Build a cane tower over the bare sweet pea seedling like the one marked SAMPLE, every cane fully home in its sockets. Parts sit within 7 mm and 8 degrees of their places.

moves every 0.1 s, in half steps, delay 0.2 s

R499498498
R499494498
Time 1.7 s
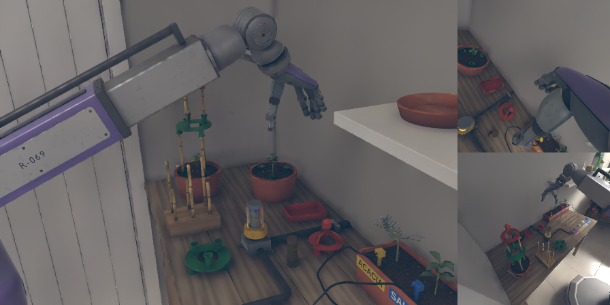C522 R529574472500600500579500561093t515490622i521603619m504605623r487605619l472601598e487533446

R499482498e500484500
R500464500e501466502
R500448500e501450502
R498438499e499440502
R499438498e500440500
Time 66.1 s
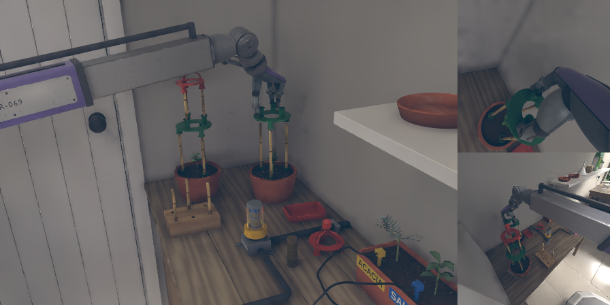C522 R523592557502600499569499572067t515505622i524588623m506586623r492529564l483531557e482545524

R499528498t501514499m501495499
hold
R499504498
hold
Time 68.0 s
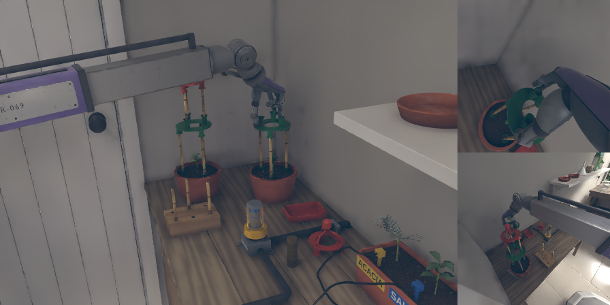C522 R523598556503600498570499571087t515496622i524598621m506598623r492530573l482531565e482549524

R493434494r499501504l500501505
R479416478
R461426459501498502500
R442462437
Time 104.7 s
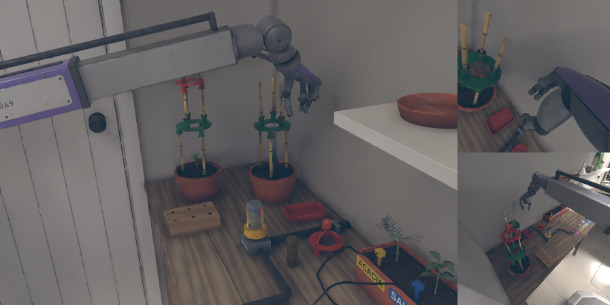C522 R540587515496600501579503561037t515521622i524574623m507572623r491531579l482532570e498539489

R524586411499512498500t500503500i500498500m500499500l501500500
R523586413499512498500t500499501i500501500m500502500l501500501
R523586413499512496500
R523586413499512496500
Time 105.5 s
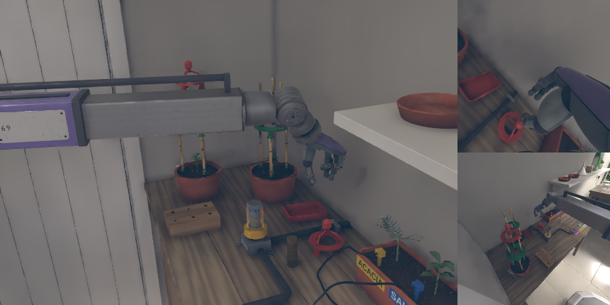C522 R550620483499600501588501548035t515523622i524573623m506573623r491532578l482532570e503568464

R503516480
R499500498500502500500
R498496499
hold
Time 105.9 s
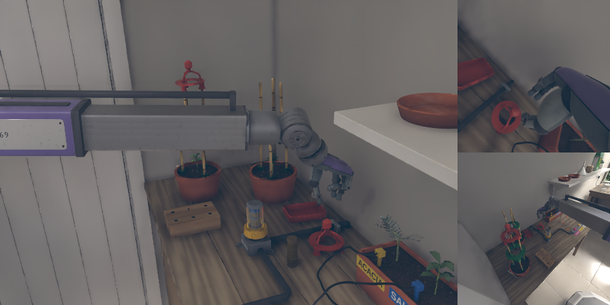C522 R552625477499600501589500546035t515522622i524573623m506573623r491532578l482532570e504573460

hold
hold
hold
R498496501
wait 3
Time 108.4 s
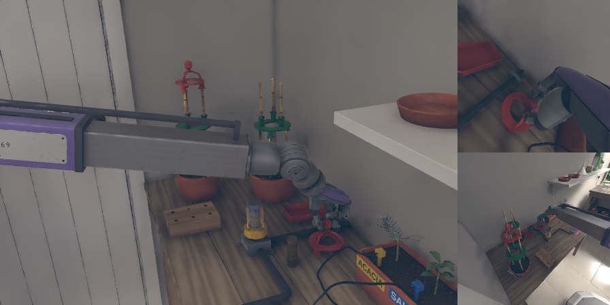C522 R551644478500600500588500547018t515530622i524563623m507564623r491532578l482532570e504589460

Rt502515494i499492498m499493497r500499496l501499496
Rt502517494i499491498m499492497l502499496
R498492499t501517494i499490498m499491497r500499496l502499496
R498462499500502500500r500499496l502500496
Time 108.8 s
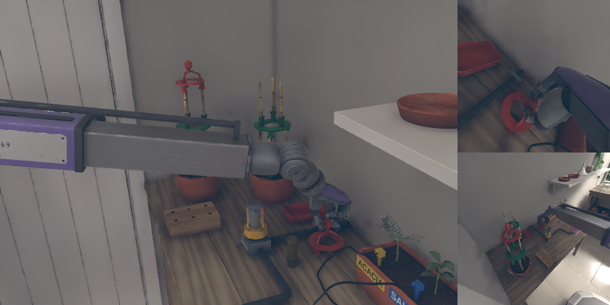C522 R551644478500600500588500547014t515532621i524561623m506562622r492531575l482531567e504589460

R498426499r500499496l501499496
R498394499500504500500t502516494i498492498r500499496l501499496
R498378499500506500500t502515495i498493498m500493497r500499496l501499496
R498372499500508500500t502513496i498494499m500494498r500499496
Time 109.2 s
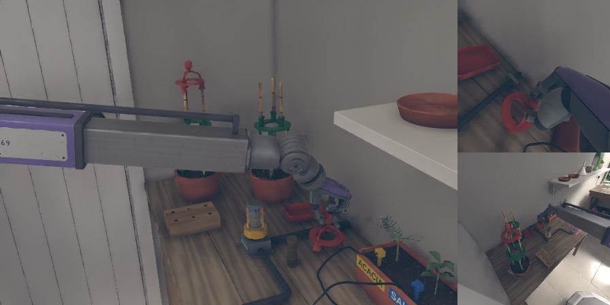C522 R551636478500600500589500546014t514532621i524560622m506562623r492530572l484530563e503580461

R496368501500510500500t502512496m500495498r500499496
R495368503500510500500i499495499r500499496l500501499
R491370510500510500500t502511496r500500496
R483374525500508500500t502512496l500501499
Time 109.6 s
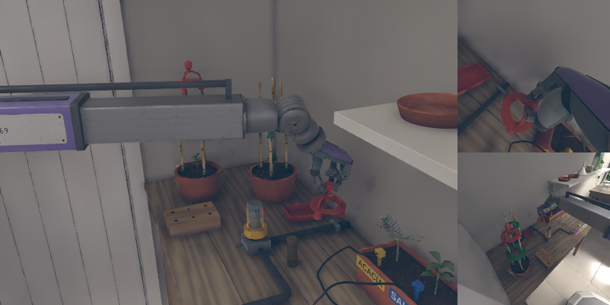C522 R551612478500600500591500541014t514531622i523560622m506562623r492528568l484529559e502559462

R473382538500510500500t502513496i499494499r500500497l500501499
R462390556500510500500t502515495i499493498m500494497r500500497
R453402568500510500500
R447416581500508500500
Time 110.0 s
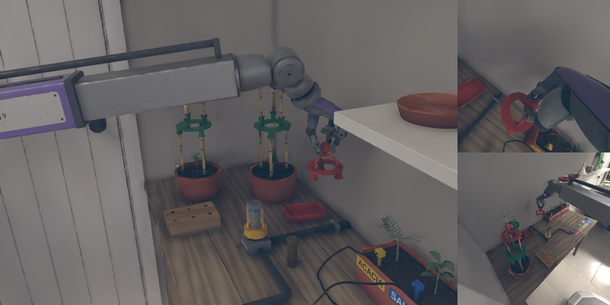C522 R548589483500600500594500535014t515531622i523561622m506562623r492528565l483531557e497540469

R444424588500508500500t502516494i499491498m500493497
R446428595500508500500t502517494m500492497
R450430596500508500500
R457430600502508501500
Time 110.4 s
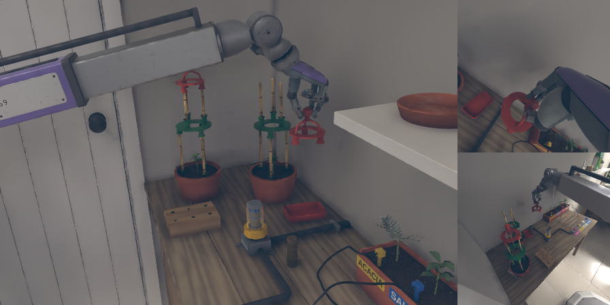C522 R539574498501600500596500529014t515532621i524561623m506562622r492528564l483531556e487527484

R463430600502508501500t503515495i498493498m500493498
R469428603500510500500t502513496i498494499m500494498
R474428605500510500500t502511497i498495499m500495499
R480430606500508500500t502509497i499496499m500496498
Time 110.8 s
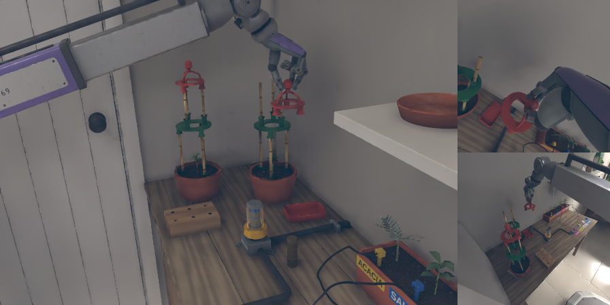C522 R531561517501600500597499524014t515532622i524560622m506562623r492528564l483531556e481516502

R484430607502508501500t502508497m500497499
R488434609502510501500
R489444605500510500500t501510497
R492486585500510500500t502515495i499493498m499494497
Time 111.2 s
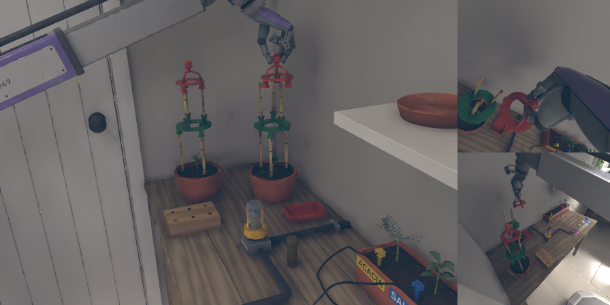C522 R527548537500600500598500518015t515531622i523561622m507562623r492528564l483531556e479505521

R493526558500508500500t502517494i499492498m499493497
R497538528t502517494
Rt502518493i498490497m500492497
Rt502517494
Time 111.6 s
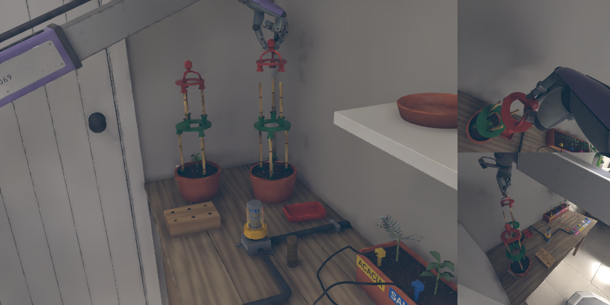C522 R526547552500600500599500512014t515532621i524561623m506562622r492528564l483531556e478506534

hold
R499498498
hold
hold
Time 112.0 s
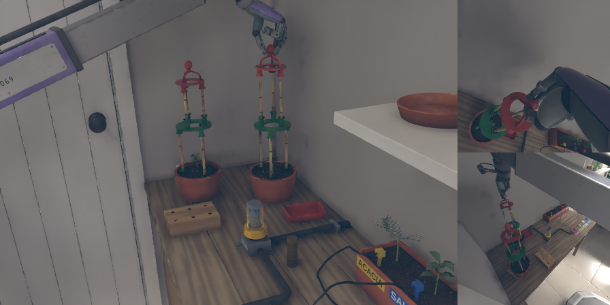C522 R526549553500600500599500512014t515532621i524561622m506562622r492528564l483531556e478506534

R499498496
hold
hold
R499498498
hold
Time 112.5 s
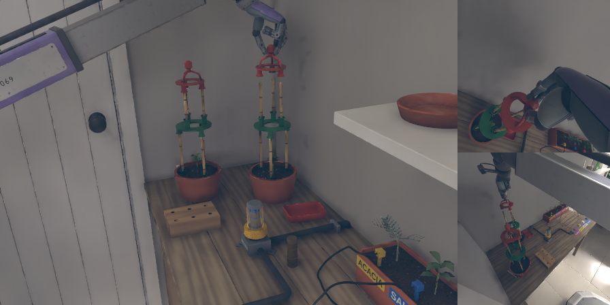C522 R526549553500600500599500512014t515532621i524561622m506562622r492528564l483531556e478506534

hold
R498514499
R498528499499502498500
R498534499
R498530499499500498500
R499528498
R499528498
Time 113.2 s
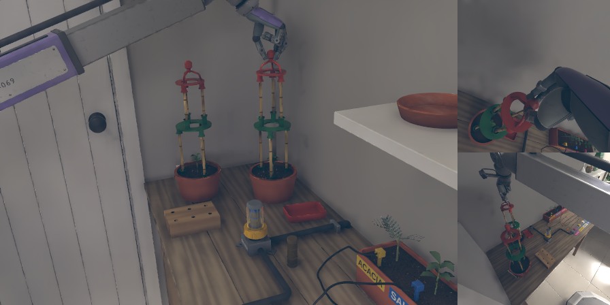C522 R526554553501600499599499511014t515532621i524561622m506562622r492528564l483531556e477511534

R499520498
hold
hold
hold
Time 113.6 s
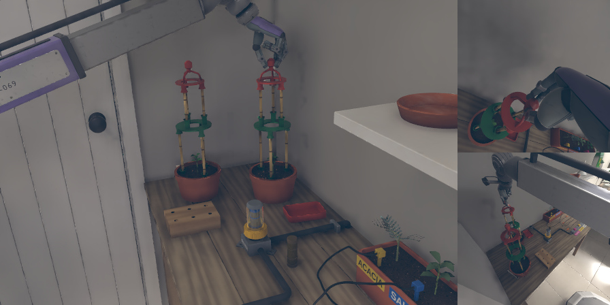C522 R526558553502600499599498512014t515532621i524561622m506562622r492528564l483531556e477515534

R499498498
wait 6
R499498498
Rt501512496i499493498m500495498
Rt500504499i500498499m500498499r500500499
Rt500499500i500501500m500501500r499500500
Rr499500500
Rt500499500i500501500m500501500r500500499
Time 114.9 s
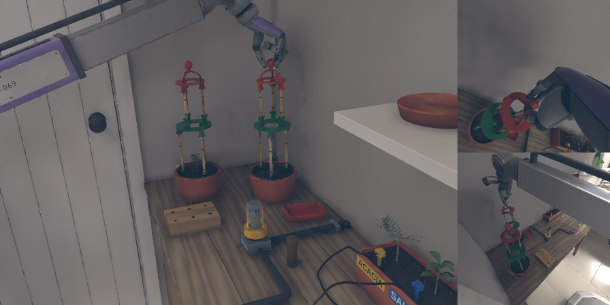C522 R526558553502600499599499512017t515531622i524562622m506563623r492528565l483531556e477515534

Rt500499500m500501500r501500500
Rt500497500i500503500m500503500
Rt500493500i500508500m500508500r500500503l500500502
Rt500494500r499501506l500500509
Rl499500506
Rr499503507l499501509
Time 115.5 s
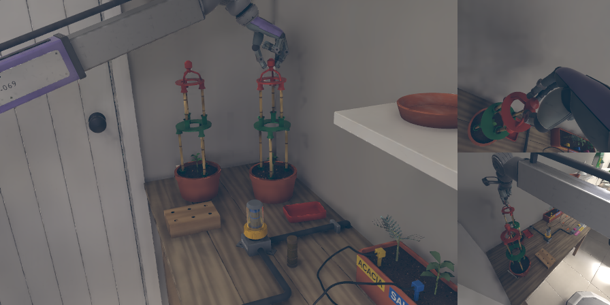C522 R526558553502600499599499512029t515525622i524569622m506570623r492529568l483531559e477515534

Ri500501500r499502505
R499492498l500501506
R499468498r500501503l500501504
R496442499r500500502
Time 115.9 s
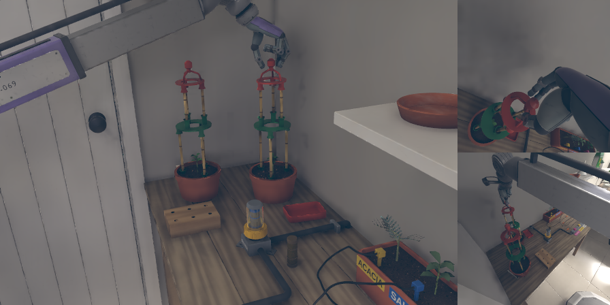C522 R526558553502600499599499512033t515523622i524571622m506572623r491531575l482532567e477515534

R480420497
R460416494r500500501l501500502
R436430491
R430454490
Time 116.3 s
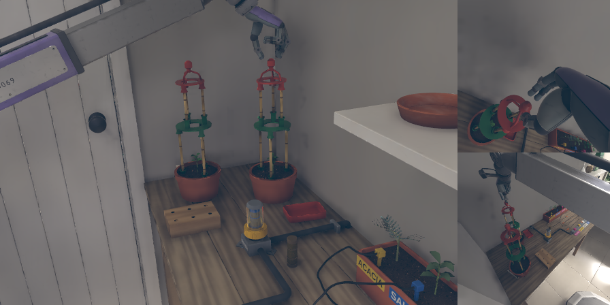C522 R523546553502600499599499512033t515523622i524571622m506572623r491531578l482532570e474504534

R450478493
hold
hold
hold
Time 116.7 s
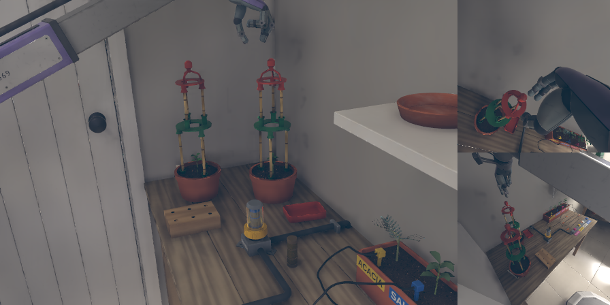C522 R514540552502600499599498511033t515523622i524571622m506572623r491532579l482532571e466499533

hold
hold
hold
hold
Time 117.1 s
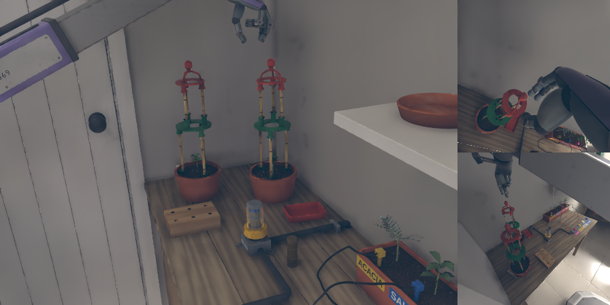C522 R514540552502600499599499512033t515523622i524571622m506572623r491532579l482532571e466499533

hold
hold
hold
hold
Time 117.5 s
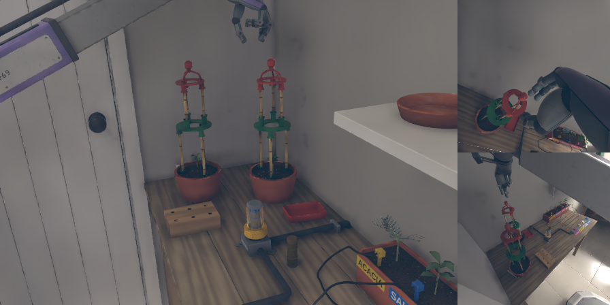C522 R514540552502600499599499512033t515523622i524571622m506572623r491532579l482532571e466499533

hold
hold
hold
hold
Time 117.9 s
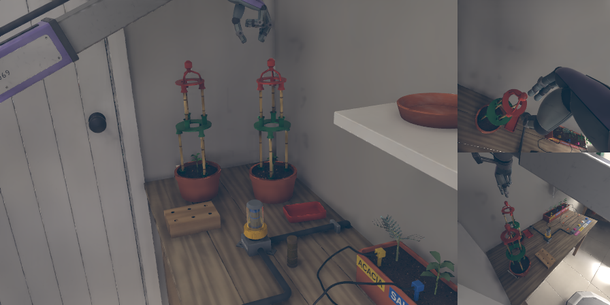C522 R514540552502600499599499512033t515523622i524571622m506572623r491532579l482532571e466499533

done
